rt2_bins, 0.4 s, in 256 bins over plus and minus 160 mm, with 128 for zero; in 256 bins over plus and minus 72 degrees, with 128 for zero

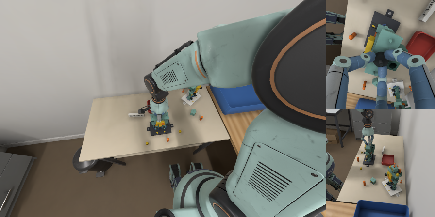R 326 206 180, 0 0 -100, 100 -6 0, 21, tips 0 -19 146, 18 6 146, -13 12 146. Base. Camera 42 205 705, 53 -3 -85, -6 -100 0

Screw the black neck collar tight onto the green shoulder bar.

0 127 127 128 128 128 89 246 128 128 128 127 131 128 126 125 127 128 128 128
